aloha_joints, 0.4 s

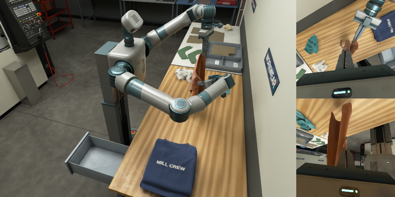R joints 85 23 -79 82 138 -83 -74, 542 37 1167, -57 60 -56, -73 -68 2, 4. L joints 122 31 -86 101 117 -101 -124, 534 117 1347, 8 -4 -100, -30 -95 1, 3. Torso joints 788. Base. Camera 576 -1112 1941, -26 73 -63, 95 32 -2
[2.129, 0.537, -1.499, 1.757, 2.047, -1.756, -2.156, 0.03, 1.484, 0.409, -1.385, 1.423, 2.406, -1.452, -1.300, 0.03, 0.788, 0.000, 0.000, 0.000]

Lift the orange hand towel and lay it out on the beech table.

[2.159, 0.527, -1.560, 1.758, 2.062, -1.731, -1.861, 0.03, 1.586, 0.515, -1.408, 1.576, 2.331, -1.387, -1.118, 0.04, 0.789, 0.000, 0.000, 0.000]
